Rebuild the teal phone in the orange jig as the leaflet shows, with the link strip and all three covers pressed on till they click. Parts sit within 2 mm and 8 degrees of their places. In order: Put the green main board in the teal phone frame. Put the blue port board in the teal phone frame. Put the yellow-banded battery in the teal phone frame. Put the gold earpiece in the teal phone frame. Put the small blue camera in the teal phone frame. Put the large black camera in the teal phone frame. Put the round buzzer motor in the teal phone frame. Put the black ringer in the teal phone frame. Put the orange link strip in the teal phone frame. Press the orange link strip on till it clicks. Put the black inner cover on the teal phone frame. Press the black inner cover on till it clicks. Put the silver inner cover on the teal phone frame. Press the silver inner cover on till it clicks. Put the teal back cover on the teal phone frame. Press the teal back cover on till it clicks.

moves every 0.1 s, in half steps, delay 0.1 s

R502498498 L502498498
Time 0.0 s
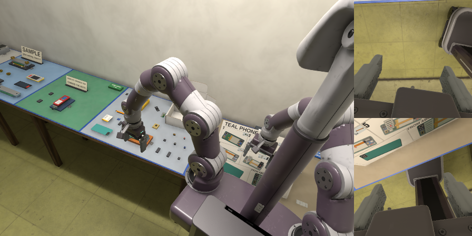C541 R604689401500600500581500441094e609579356 L465691418500600500581501441094e501579391

B500502501
B501508503
B501517505
R496500503 B502525507
B503533510
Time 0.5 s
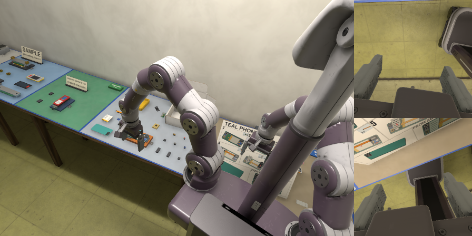C541 R600689405500600500582500442094e606579359 L461691420499600501581501442094e498579393

B503540512
B503546514
B503550515
B504555517
B504559518
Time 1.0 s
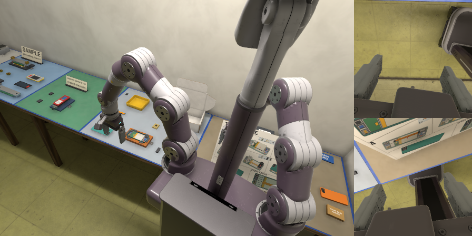C541 R576689423500600499584500447094e586579376 L437691430500600500584501446094e477579404

B504561518
B504562519
B504561519
B504560518
B504558517
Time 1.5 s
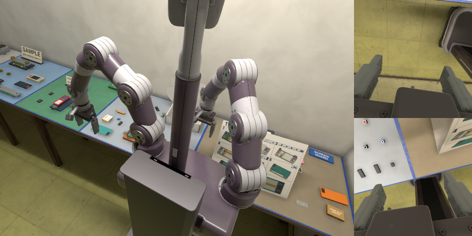C541 R542689445500600499588499453094e556579398 L402691443500600500588500452094e445579419

B503555517
B503550516
B503545514
B503539512
B503532509
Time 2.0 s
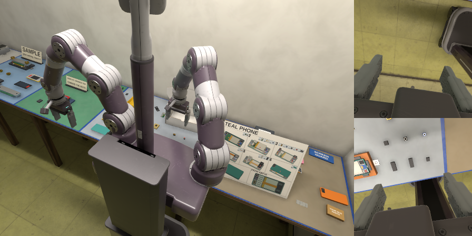C541 R512689461501600499591499458094e528579416 L373691450500600500591500458094e416579429

B502525507
B501516505
B500508503
hold
hold
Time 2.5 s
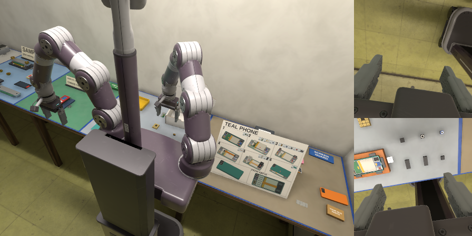C541 R502689466501600499592499460094e517578423 L363691453500600500592500460094e405579433

hold
hold
hold
hold
hold
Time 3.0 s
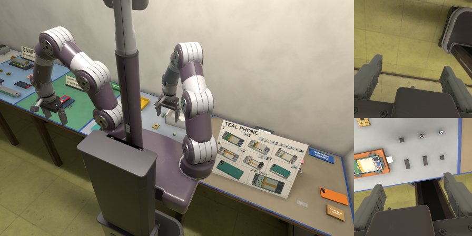C541 R502689466501600499592499460094e517579423 L363691452500600500591500460094e404579433

hold
R502500498 L502498498
R502508498e498510500 L502508498e498510502
R500522498e498524500 L500522498e498524500
R500534500e498536500 L500534500e500538500
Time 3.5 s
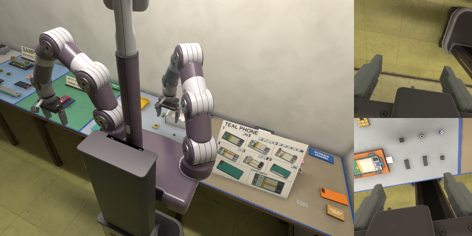C541 R503691466500600500592499460094e517579423 L364693452500600500591500460094e404580433

R502544500e498544504 L502544500e498544502
R502550498e498548506 L502550498e494546504
R502546498e498544502 L502544498e496544502
R502540498e500542500 L502540498e500542500
R502540498e500542500 L502540498e500544500
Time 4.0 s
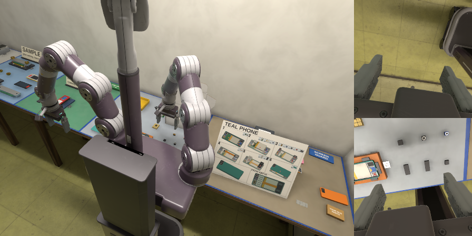C541 R502703466500600499592499460094e516591424 L363706452500600500591500460094e403592434

R502540498e498542500 L502538498e498542500
R502538498e498542500 L502536498e498540500
R500536500e500540500 L500536498e500540500
R500536500e500540500 L500536498e500542500
R502530498e500536496 L502528500e504536498
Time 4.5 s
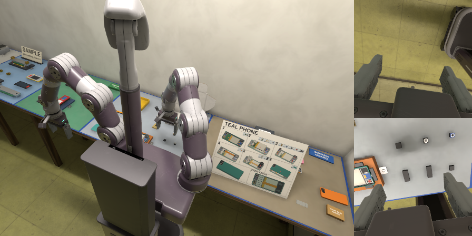C541 R502715466500600500592499460094e516603424 L363717452500600500592500460094e403603434

R502516498e500524494 L502514500e506524498
L502502498
hold
hold
hold
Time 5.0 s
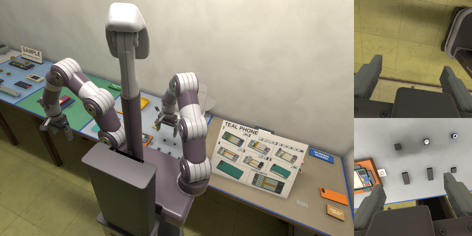C541 R502718466500600500592499460094e517608423 L364720452500600500591500460094e405608433

hold
R508506498 L512500505
R516514497 L523502511500500500496
R526526497 L541506524500498500500
R538538500 L556508535500498500492
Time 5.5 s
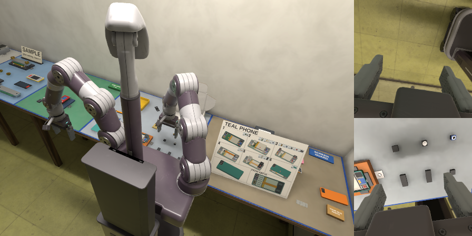C541 R505720466500600500592499460094e517608424 L367721454500600500592500460090e406608434

R552552499 L578512548500498500500
R562558499 L593514561500498500493
R558546499 L601514565500498500500
R548532498 L605516565502498498494
R534516498 L603516563502496498500
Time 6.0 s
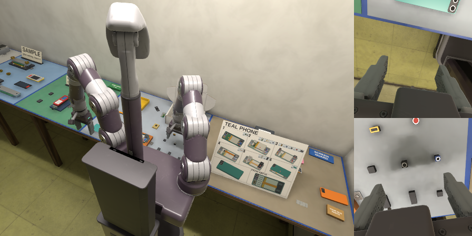C541 R519733466500600499592500460094e523615431 L391725470499600499592501462071e415607443

R522504497 L603516565502496498494
R510498497 L605514566502498498500
R504498498 L605514566502498498494
L605516566502498498500
L605516568502498498494
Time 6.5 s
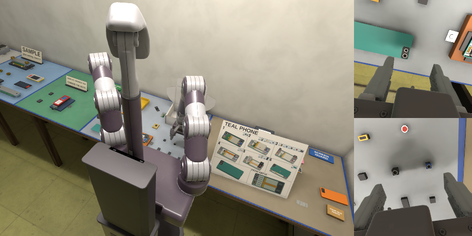C541 R523735466500600499592500460094e526616433 L419729489499600500594501465059e429610456

L605514568502498498500
L605514568502498498493
L605514568502496498500
L605512568500496496494
L605510568
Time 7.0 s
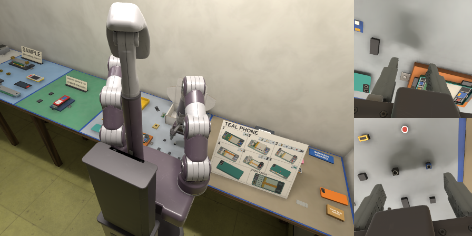C541 R523735466500600500592499460094e526616433 L448734508499600499595501467040e446617468

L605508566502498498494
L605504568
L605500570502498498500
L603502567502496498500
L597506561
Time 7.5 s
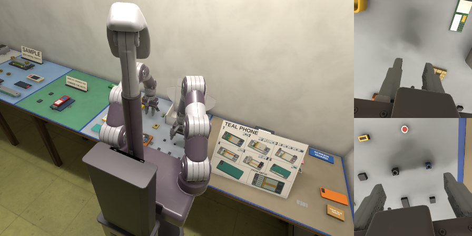C541 R523735466500600500592500460094e526616433 L477736527499600499595501470034e462629477

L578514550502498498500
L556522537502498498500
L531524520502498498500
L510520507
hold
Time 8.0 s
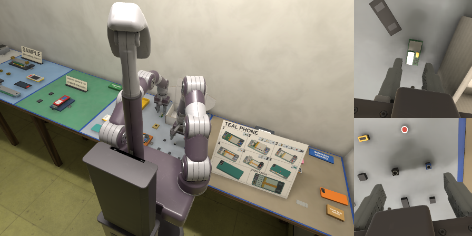C541 R523735466500600499592500460094e526616433 L492742537500600499596500472034e472644483

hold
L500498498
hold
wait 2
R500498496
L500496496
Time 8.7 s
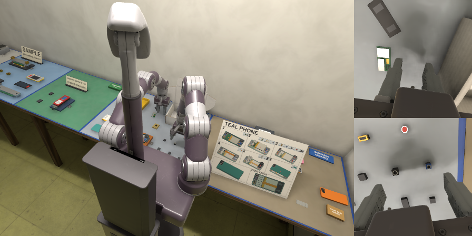C541 R523735466500600499592500460094e526616433 L492743537500600500596500472034e472644483

R500498496
hold
hold
L492498498500498500500
L480498497
R500498498 L464496494500496500500
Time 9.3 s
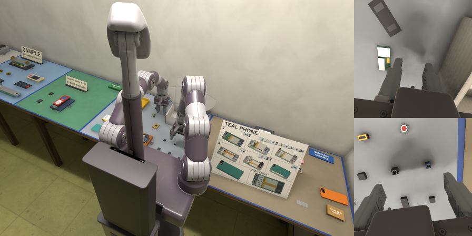C541 R523735466500600499592500460094e526616432 L492742537500600500596500472034e472644483

L450496493500494500500
L446498493500492500500
L450498493500492500500
L464498494
L478498495500498502500
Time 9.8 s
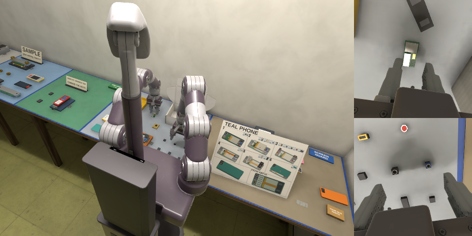C541 R523735466500600499592500460094e526616432 L479742536501600500597499478034e465640483

L490498497500498502500
hold
hold
L504504498500500500481
L506510500
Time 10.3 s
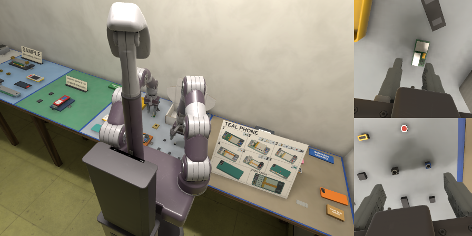C541 R523735466500600499592500460094e526616432 L476742536500600500598500479034e463639484

L508516502
L506522500
L504520498
L502514498
L500508500
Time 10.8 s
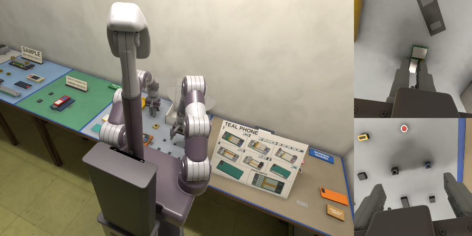C541 R523735466500600499592500460094e526616432 L477748536500600499598500479015e464644485

L500504498
hold
hold
L500500498500500500494
hold
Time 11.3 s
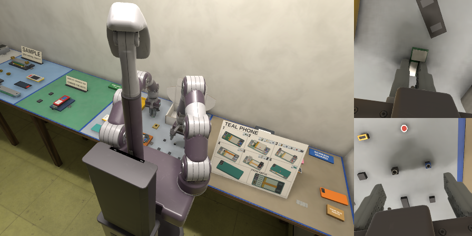C541 R523735466500600499592500460094e526616432 L478749536500600500598500479015e464645485

hold
hold
L500500496500500500497
L500500496500500500507
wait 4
L500490498
L500474498
L500450498
L500436496
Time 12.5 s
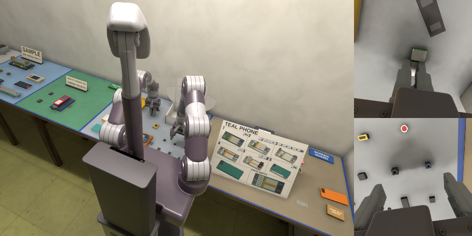C541 R523735466500600499592500460094e526616432 L478747536500600500598500479011e464643485

L500448496
L500468498
L500486498
hold
hold
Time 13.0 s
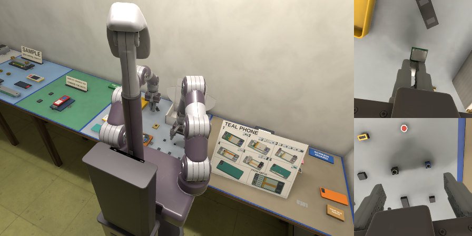C541 R523735466500600499592500460094e526616432 L477736536500600500598500479011e463636482

hold
B499501500
B492505500
L500496498 B479513500
B467520500
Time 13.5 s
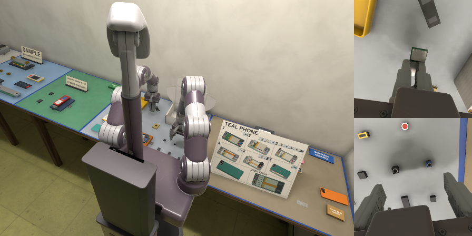C541 R521735465500600499592500460094e525616432 L476736535500600499598500479011e462636481

B461524500
B463523500
B472518500
B486509500
R512504507500500502500 L512504505
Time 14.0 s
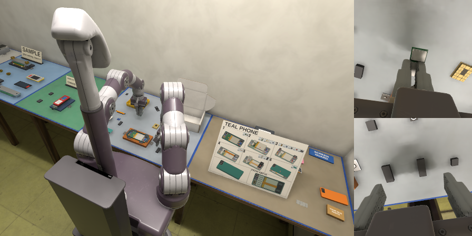C541 R501734451501600500592499460094e507616419 L456735522501600500598499479011e444636469

hold
hold
hold
hold
hold
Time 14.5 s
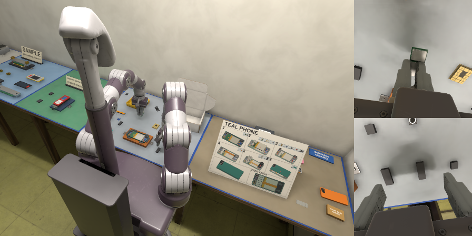C541 R503735452500600500592500460094e507616419 L458736523500600500598500479011e444636469

hold
hold
hold
L499498488500502500500
L495498474
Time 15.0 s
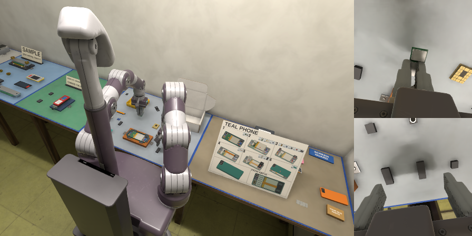C541 R503735452500600500592500460094e506616419 L458736523500600500598500479011e444636469

L490496457500506500500
L487496439500510500500
L484498419500510500500
L481500403500512500500
L477500397498512500500
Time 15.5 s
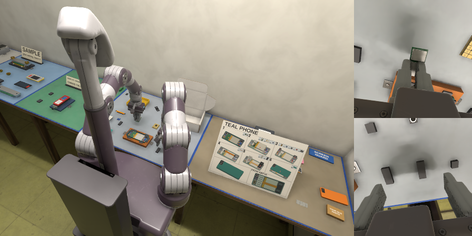C541 R503735452500600500592500460094e506616419 L454736507500600501596500471011e442627462

L479500399498512502500
L482504415498512502500
L487508435498510500500
L492512460498506500500
L497512480500504500500
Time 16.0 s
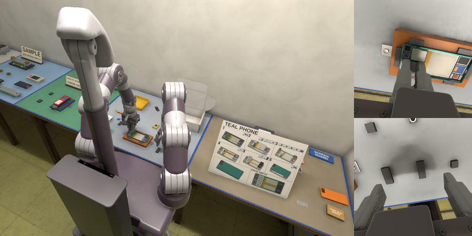C541 R503735452500600500592500460094e506616419 L449737484500600500592500462011e440618452

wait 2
L500498498
hold
L500500498
L500506498
L500510496
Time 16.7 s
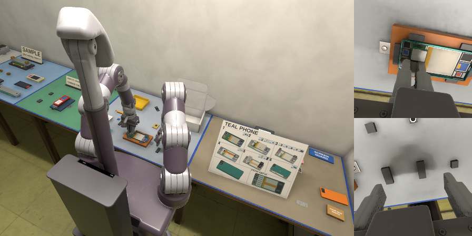C541 R503735452500600500592500460094e506616419 L449739483500600500592500460011e440619452

L500512496
L500512498502502500500
L500508498
L500504498
hold
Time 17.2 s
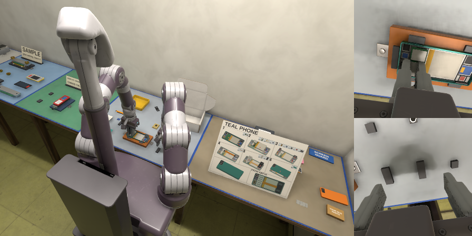C541 R503735452500600500592500460094e506616419 L449742483500600501591500460011e441621454

hold
hold
L500498498500500500510
L500498498500500500504
hold
hold
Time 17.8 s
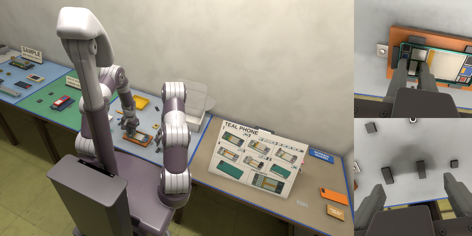C541 R503735452500600500592500460094e506616419 L449743483500600501591500460015e441621454

hold
hold
L502488498
L500476502500500500504
L487470517
L474470541500500500508
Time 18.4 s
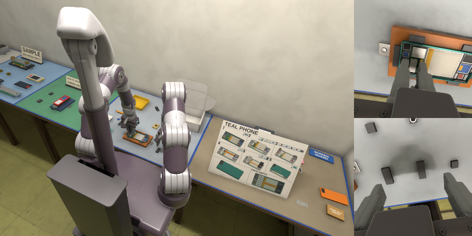C541 R503735452500600500592500460094e506616419 L449740484500600501591500460019e440619453

L458478568
L445488587500498500503
L439494597
L439498599502500502503
L439502597502500502500
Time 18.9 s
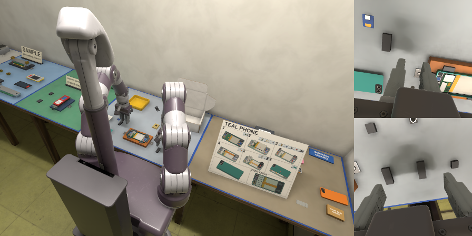C541 R503735452500600500592500460094e506616419 L435736506501600500592499460029e432623460

L443508591
L456518572
L469528550
L485528525
L496520506502498500503
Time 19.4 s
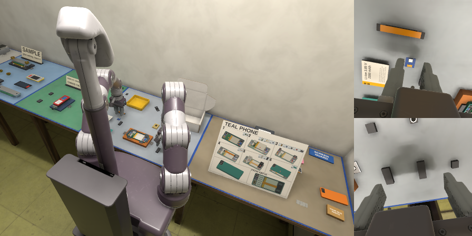C541 R503735452500600500592500460094e506616419 L423741526500600500592500460029e424637471

L502510498
hold
hold
hold
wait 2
L500508496502500500483
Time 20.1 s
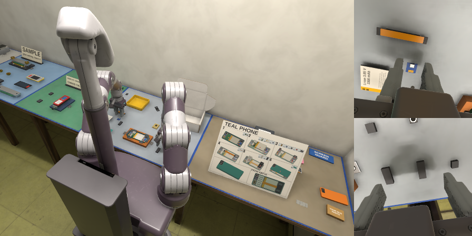C541 R503735452500600500592500460094e506616419 L423743526500600500592500461032e424640472

L498518492
L498522492
L500520496500502500500
L500516496
L500508496
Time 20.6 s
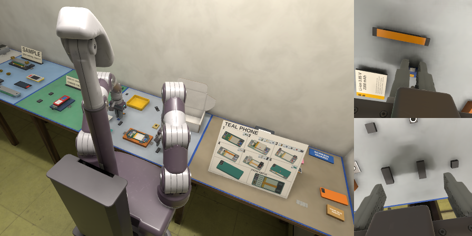C541 R503735452500600500592500460094e506616419 L422748526500600501592500460015e424643473

hold
hold
L500502498500500500494
hold
hold
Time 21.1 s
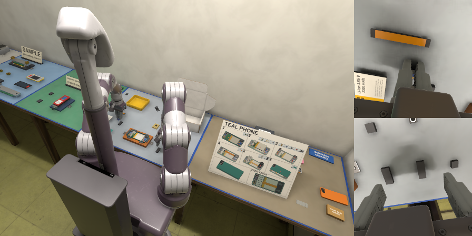C541 R503735452500600500592500460094e506616419 L422749526500600501592500460009e423643473

L502502496500500502497
hold
L502502496500500500500
hold
L500502496
hold
R500498496 L500500496
R501498488 L500492496500506500500
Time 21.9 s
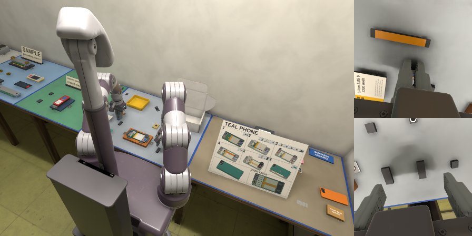C541 R503735452500600500592500460094e506616419 L422749526500600501592501460008e424643473

R501498476 L502478496500514500500
R502498456 L507456490500528500500
R501498442 L517442479500540500500
R500498452 L540446456500548500500
R502498470 L563460435500556500500
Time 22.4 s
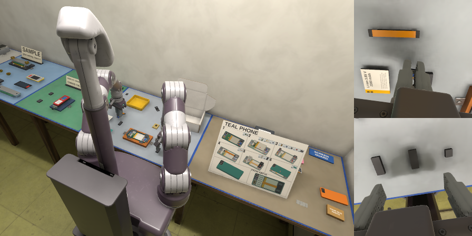C541 R503735444500600500592500460094e506613416 L424741524500600501582501442008e425636470

R503500486500500500500 L576478424500558500500
L582492418498558500500
R500498498 L582498416498560500500
L580498416500560500500
L581498414500558500500
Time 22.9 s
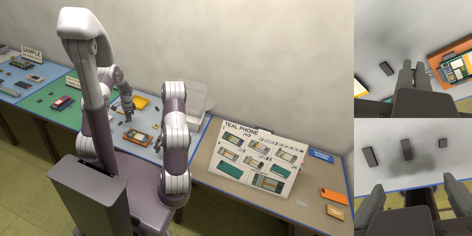C541 R503735440500600500592500460094e506612414 L444736504500600501539501408008e436623459

L583500414498558500500
L580502418498558500500
L576504424498558500500
L563506435498552500500
L547510450498544498500
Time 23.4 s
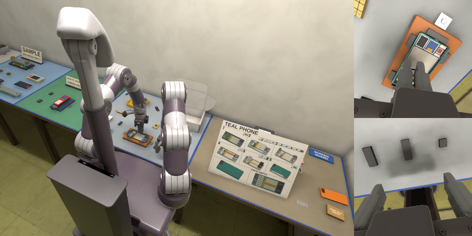C541 R503734440500600500592500460094e506612414 L466736481499600502484501401008e450618448

L528514469498532498500
L513514485498520498500
L504508494
L502502498500502500500
hold
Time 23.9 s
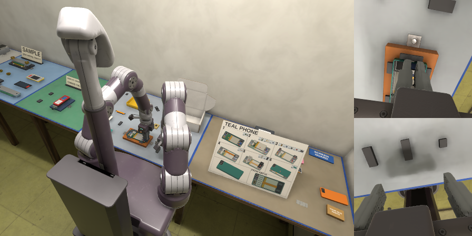C541 R503734440500600500592500460094e506612414 L473739474500600501459501409008e455619446

hold
L502506500
L502514500
L502514500
L500508500
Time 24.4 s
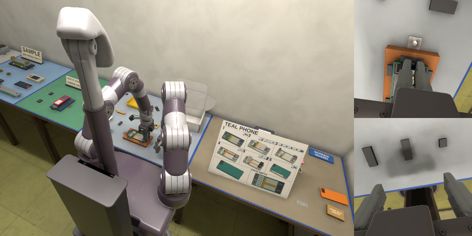C541 R503734440500600500592500460094e506612414 L473741474500600501459501409008e456621447

hold
hold
L500498496
hold
hold
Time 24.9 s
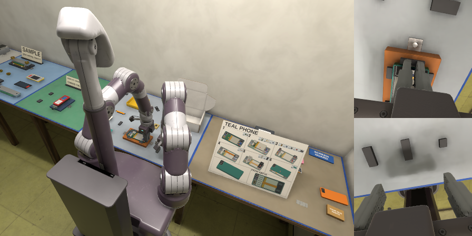C541 R503734440500600500592500460094e506612414 L474742474500600501459501409008e456622447

hold
L498496498
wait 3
L500498498500500500506
hold
hold
